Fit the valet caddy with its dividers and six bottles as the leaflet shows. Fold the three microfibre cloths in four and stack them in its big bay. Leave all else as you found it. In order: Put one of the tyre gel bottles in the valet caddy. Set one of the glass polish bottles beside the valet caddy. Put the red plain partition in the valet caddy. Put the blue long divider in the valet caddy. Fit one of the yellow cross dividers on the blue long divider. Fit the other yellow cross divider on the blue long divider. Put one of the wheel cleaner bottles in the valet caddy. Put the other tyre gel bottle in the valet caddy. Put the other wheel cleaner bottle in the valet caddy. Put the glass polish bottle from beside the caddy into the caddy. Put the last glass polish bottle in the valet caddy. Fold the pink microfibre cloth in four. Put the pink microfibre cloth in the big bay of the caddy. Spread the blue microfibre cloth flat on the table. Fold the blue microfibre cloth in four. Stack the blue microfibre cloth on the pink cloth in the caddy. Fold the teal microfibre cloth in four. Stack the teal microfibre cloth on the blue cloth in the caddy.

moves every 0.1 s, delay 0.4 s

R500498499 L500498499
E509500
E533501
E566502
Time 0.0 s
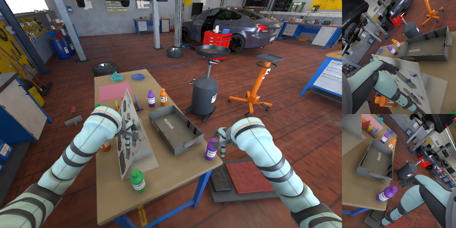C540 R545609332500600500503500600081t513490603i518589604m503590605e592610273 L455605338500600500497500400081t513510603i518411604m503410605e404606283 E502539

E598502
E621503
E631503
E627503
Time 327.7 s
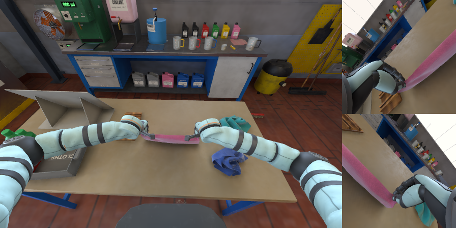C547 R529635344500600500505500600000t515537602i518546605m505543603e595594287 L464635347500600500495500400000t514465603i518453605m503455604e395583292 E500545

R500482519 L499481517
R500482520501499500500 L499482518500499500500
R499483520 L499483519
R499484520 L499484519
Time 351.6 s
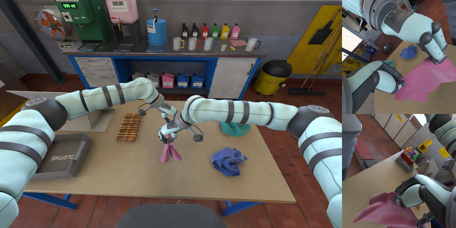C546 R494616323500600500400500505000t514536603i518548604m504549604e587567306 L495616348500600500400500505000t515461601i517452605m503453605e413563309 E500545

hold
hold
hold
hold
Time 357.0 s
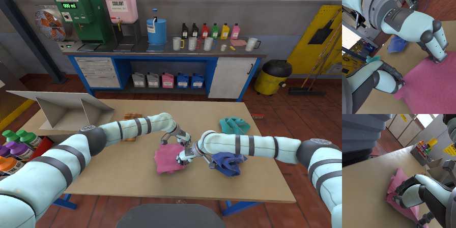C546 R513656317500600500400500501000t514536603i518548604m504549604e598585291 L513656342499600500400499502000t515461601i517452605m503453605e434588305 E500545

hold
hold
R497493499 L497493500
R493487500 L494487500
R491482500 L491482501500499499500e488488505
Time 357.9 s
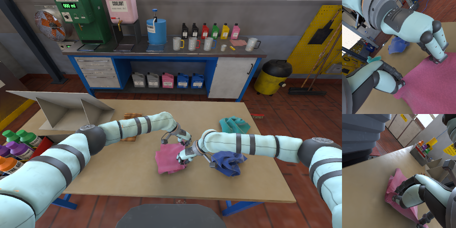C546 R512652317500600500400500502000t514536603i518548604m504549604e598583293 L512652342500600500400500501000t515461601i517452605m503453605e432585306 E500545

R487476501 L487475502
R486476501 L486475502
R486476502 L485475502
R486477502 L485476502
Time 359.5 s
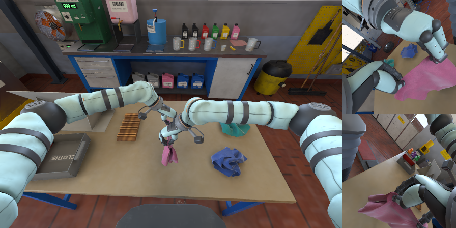C546 R494618322500600500400500501000t514536603i518548604m504549604e587565306 L494618347500600500400500501000t515461601i517452605m503453605e412565308 E500545

hold
hold
hold
hold
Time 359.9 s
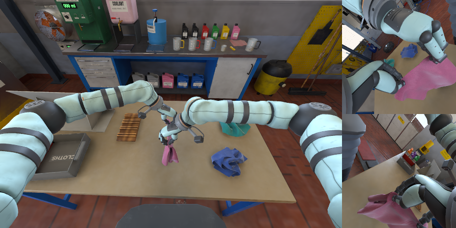C546 R494618322500600500400500501000t514536603i518548604m504549604e587565306 L494618347500600500400500501000t515461601i517452605m503453605e412565308 E500545

hold
hold
hold
hold
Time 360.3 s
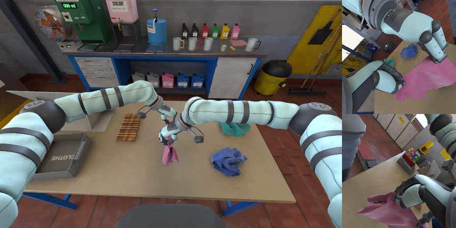C546 R494618322500600500400500501000t514536603i518548604m504549604e587565306 L494618347500600500400500501000t515461601i517452605m503453605e412565308 E500545

hold
hold
hold
hold
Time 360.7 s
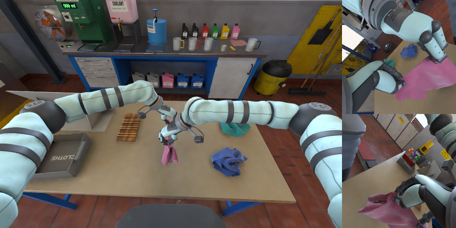C546 R494618322500600500400500501000t514536603i518548604m504549604e587565306 L494618347500600500400500501000t515461601i517452605m503453605e412565308 E500545

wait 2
R494499498 L495499499
R488500497 L488500498
R483500497 L482500498
R480501497 L480501498
R480505497 L480505497499501500500
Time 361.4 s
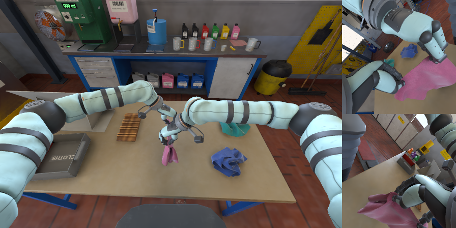C546 R494618322500600500400500501000t514536603i518548604m504549604e587565306 L494618347500600500400500501000t515461601i517452605m503453605e412565308 E500545

R482510496 L482510496
R491516496 L491515497e496506497
R501520497 L501519497
R509520497 L509520497
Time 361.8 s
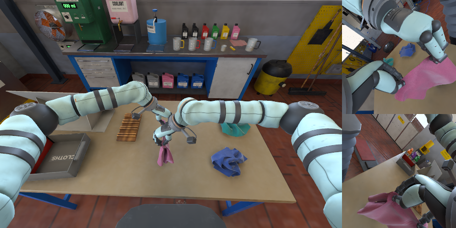C546 R487618322500600500400500501000t514536603i518548604m504549604e581566308 L488619346500600500400500501000t515461601i517452605m503453605e406566306 E500545

R513519497 L513518498t503473483
R515517497 L515516498
R517516497 L517516498
R517515497 L517515497m501512494
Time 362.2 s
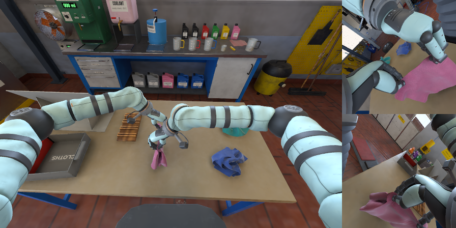C546 R483625321500600500400500501000t514536603i518548604m504549604e578570309 L484625345501600499400501502000t515461601i517452605m503453605e405569304 E500545

R517514497 L517514497i499524487
R518514497 L518514498
R518515498 L518514498
R518514498 L518513498
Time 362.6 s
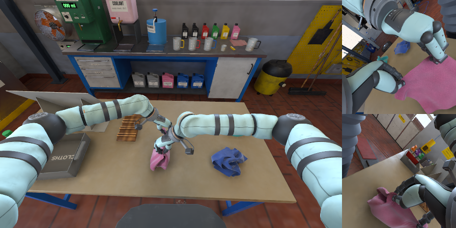C546 R489634320500600500400500501000t514536603i518548604m504549604e582575305 L490634345500600499400500502000t515460602i517452605m503453605e410574305 E500545

R519513498 L518512498
R519513497 L519512498
R519512497 L519512498
R519512497 L519511498501500500500
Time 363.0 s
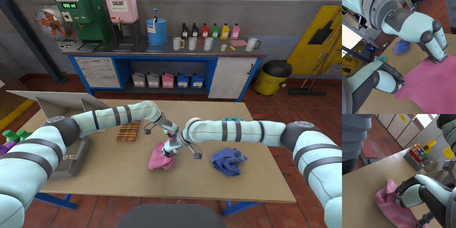C546 R497641320500600500400500501000t514536603i518548604m504549604e588579301 L497641344500600499400500502000t515460602i517452605m504453605e417579306 E500545

R520511498 L519511498
R519511498 L519511498
R519511498 L519510498
R517509498 L518509498
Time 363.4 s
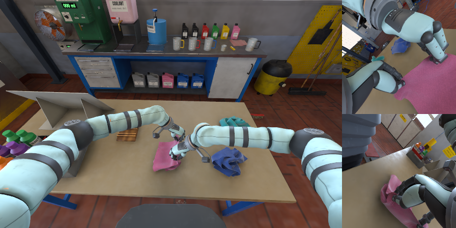C546 R507648319500600500400500501000t514536603i518548604m504549604e595581296 L507648344500600499400500502000t515460602i517452605m504453605e428584306 E500545

R515507498 L515507498
R512506498 L511505498
R508504498 L508503498
R503501498 L504501499
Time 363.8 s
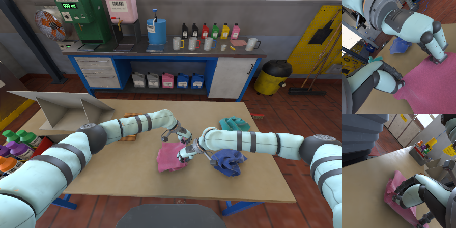C546 R514653319500600500400500501000t514536603i518548604m504549604e599582292 L515653343500600499400500502000t515460602i517452605m504453605e436586305 E500545

hold
Lt503472482
hold
hold
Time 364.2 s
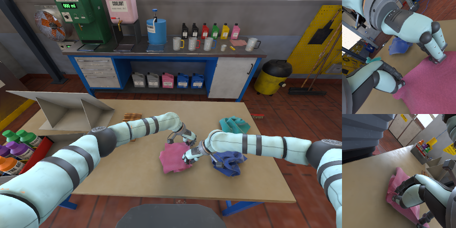C546 R520656318500600500400500501000t514536603i518548604m504549604e602583289 L521656343500600499400500502000t515460602i517452605m504453605e443588304 E500545

Lt503473483
Rt502521489i499486494m500495498 Lt501483490i499516492m500505496
Rt499500499i499500499m499505500 Lt499504499i500501498m500495499
Rt498484502i499511501m499511502 Lt498520502i502489500m500487500
Rt498481502i499513501m499512502 Lt498523503i504487501m500488501
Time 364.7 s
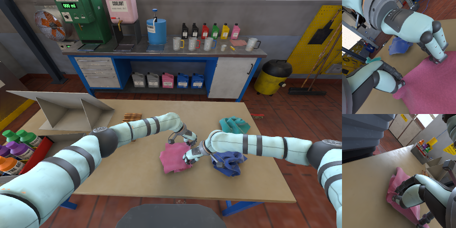C546 R520656318500600500400500501000t514536603i518548604m504549604e602583289 L521656343500600500400500502000t515460602i517451605m504453605e443588304 E500545

Rt499482501i500512501m500509501 Lt498520503i503488501m500490501
Rt500492500i500505500m500503500 Lt499509501i501495500
Rt500498500i500501500 Lt500502500i500499500m500499500
Ri500499500 Li500501500
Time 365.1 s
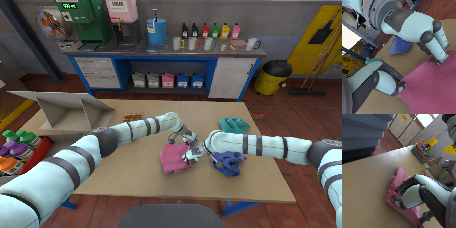C546 R520656318500600500400500501013t513529604i518554605m503556605e602583289 L521656343500600500400500502011t514470603i516447604m504445604e443588304 E500545

hold
hold
hold
hold
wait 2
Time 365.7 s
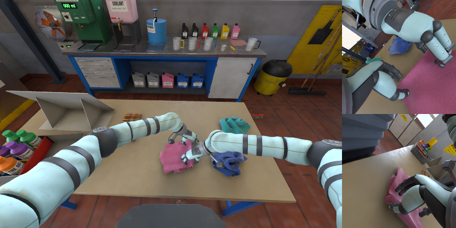C546 R520656318500600500400500501031t513518605i518561605m503561605e602583289 L521656343500600500400500502030t513482604i518439605m503439605e443588304 E500545

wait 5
L498498498
R498498499
hold
R499499499
hold
R499498499 L499497499
R499492499 L499491499
R499486499 L499484499e495489506
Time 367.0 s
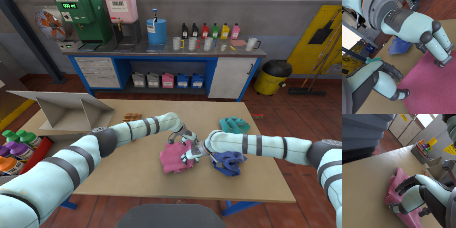C546 R520656318500600500400500501031t513518605i518561605m503561605e602583289 L520656343500600500400500502030t513482604i518439605m503439605e443588304 E500545

R500481499 L498478498500499500500
R500478499500501500500 L495474498500497500500
R501476500500505500500 L490474496500493500500
R504476501500508500500 L484478493500489500500
R506479502500510500500 L481483492500486500500
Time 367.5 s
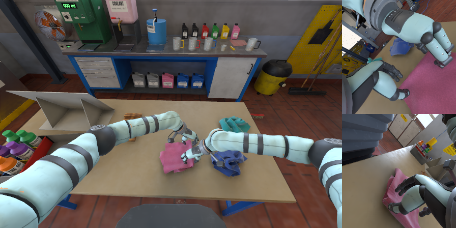C546 R520653318500600500400500501031t513518605i518561605m503561605e603581290 L520653343500600500400500502030t513482604i518439605m503439605e441586306 E500545

R506484502500512500500 L479488491499485500500
R507487502500513500500 L479490491499485500500
R507488502500513500500 L480491491500485500500
R507489502500513500500 L480491492500485500500
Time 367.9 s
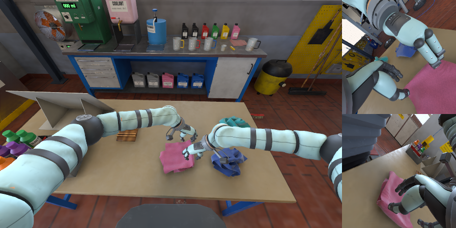C546 R521644319500600500400500508031t513518605i518561605m503561605e606575289 L516643342500600500400500491030t513482604i518439605m503439605e431578309 E500545

R507489502500513500500 L479491492499485500500
R507489502500512500500 L479491492499485500500
R507490502500512500500 L480491492500485500500
R507489502500513500500 L480491491500485500500
